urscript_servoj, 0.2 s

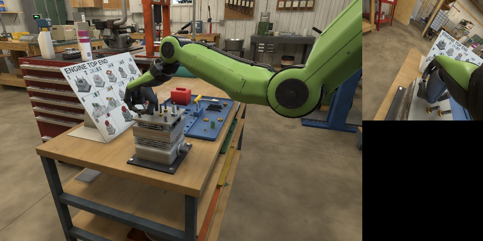R joints 27 -8 79 -66 -7, 643 -72 980, 6 5 -100, 99 15 7, 4, tips 17 33 107, 19 59 108, 6 45 65, -10 42 57. Torso joints 856. Base. Camera 160 331 1240, 57 -71 -42, -78 -63 -1
servoj([0.4746, -0.1363, 1.3839, -1.1529, -0.1219])
rq_move(245)
set_thumb([0.017, 0.033, 0.107])
set_index([0.019, 0.059, 0.108])
set_middle([0.006, 0.045, 0.065])
set_ring([-0.010, 0.042, 0.057])
set_torso([0.856])
set_base([0.000, 0.000, 0.0000])

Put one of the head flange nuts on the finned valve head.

servoj([0.4771, -0.1361, 1.3776, -1.1572, -0.1224])
rq_move(255)
set_thumb([0.018, 0.035, 0.105])
set_index([0.019, 0.054, 0.106])
set_ring([-0.010, 0.042, 0.058])
set_base([0.000, 0.000, 0.0001])
